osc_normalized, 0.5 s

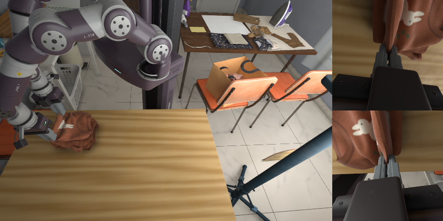R 409 -39 889, -5 16 -99, 78 -60 -14, 7. L 491 62 891, -17 3 -99, -74 65 14, 8. Base. Camera 433 601 1528, -48 -41 -78, -72 69 8

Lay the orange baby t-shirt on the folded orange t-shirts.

[0.010, -0.009, -0.026, -0.004, -0.007, 0.001, 0.91, 0.011, -0.014, -0.029, -0.003, -0.005, 0.001, 0.83, 0.000, 0.000, 0.000]
